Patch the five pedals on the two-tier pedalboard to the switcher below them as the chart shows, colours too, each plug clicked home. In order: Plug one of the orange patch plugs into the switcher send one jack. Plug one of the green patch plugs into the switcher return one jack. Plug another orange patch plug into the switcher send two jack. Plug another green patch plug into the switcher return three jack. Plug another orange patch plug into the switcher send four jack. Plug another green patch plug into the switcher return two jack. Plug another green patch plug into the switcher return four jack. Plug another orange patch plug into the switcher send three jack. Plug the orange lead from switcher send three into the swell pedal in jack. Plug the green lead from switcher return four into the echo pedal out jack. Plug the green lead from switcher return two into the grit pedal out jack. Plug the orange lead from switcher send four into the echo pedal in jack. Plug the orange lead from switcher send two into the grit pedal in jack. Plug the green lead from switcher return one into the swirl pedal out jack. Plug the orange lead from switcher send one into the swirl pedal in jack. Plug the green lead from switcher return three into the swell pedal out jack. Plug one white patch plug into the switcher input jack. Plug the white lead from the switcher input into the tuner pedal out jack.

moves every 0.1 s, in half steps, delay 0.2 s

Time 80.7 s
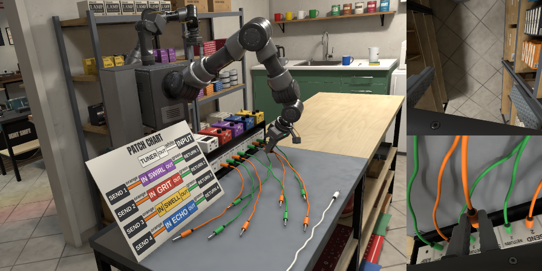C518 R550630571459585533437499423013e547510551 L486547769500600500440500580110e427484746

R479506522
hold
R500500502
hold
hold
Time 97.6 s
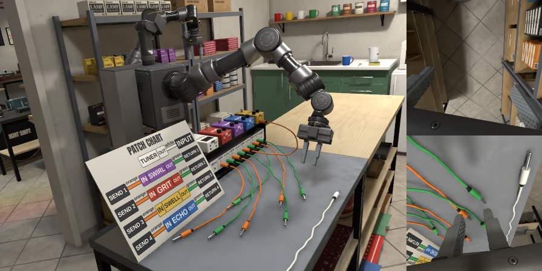C518 R578625508475588460589505454028e560519571 L486547769500600500440500580110e427484746

R484546500504460491500e480496450
R493524505501476496500e488498473
Re496500489
R500500502500498500500
hold
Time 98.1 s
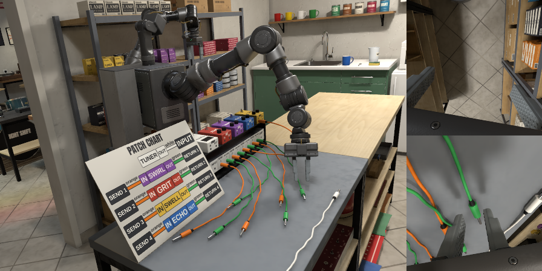C518 R575635507493590458598500483028e556517561 L486547769500600500440500580110e427484746

hold
R496508491500494500500
R493516484502490500500
R492524482502492500500
R496526483
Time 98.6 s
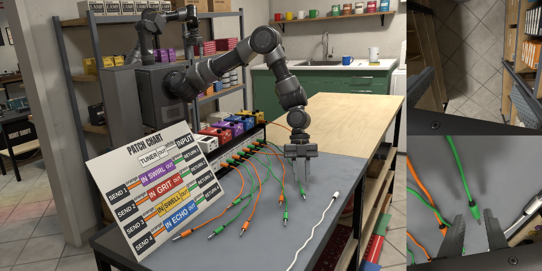C518 R574637505494591458599500487028e556518559 L486547769500600500440500580110e427484747

R498528483
R497528485
R498520491
R499510496
hold
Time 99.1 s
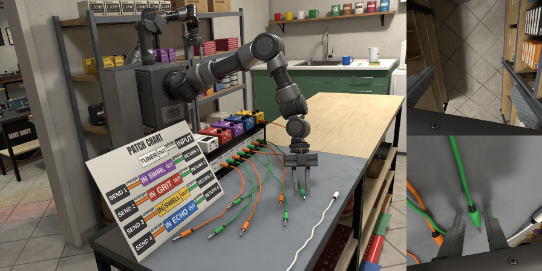C518 R573643502495591459599500488028e557524555 L486547768500600500440500580110e427484747

hold
hold
hold
R500500500500500500472
hold
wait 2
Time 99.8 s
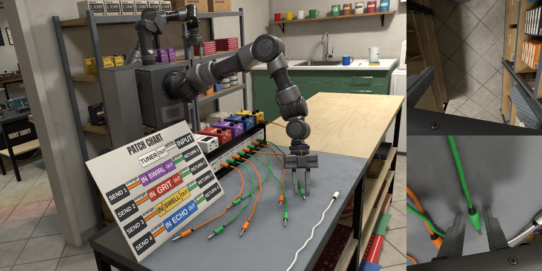C518 R573643501495591459599500488014e557525555 L486547769500600500440500580110e427484747

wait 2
R500490502
R498474508
R500452518500506500500
R499430531502520498500
R499418541507534497500
